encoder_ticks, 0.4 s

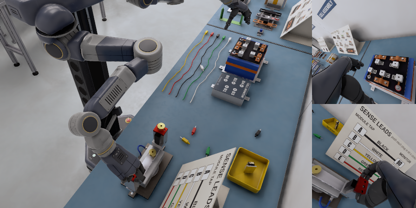R joints -19 88 96 102 -50 -86 -93, 487 -365 163, 0 1 -100, 99 11 0, 39, tips 15 19 124, 24 73 126, 6 74 125, -10 43 56, -22 41 51. L joints 85 69 -65 104 39 -93 55, 441 510 231, 8 1 -100, -59 -81 -6, 96, tips 15 12 123, 21 -106 124, 4 -106 125, -13 -107 122, -28 -104 102. Torso joints 642. Base. Camera 754 -587 902, -38 52 -76, 81 59 -1
1835,3053,3137,3209,1483,1070,994,39,15,19,124,24,73,126,6,74,125,-10,43,56,-22,41,51,3015,2831,1306,3226,2492,987,2674,96,15,12,123,21,-106,124,4,-106,125,-13,-107,122,-28,-104,102,642,0,0,2048

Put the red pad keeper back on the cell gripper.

1835,3045,3144,3208,1493,1074,990,24,16,33,121,23,66,124,6,66,123,-10,42,56,-21,41,51,3015,2831,1306,3226,2492,987,2674,96,15,12,123,21,-106,124,4,-106,125,-13,-107,122,-28,-104,102,642,0,0,2048
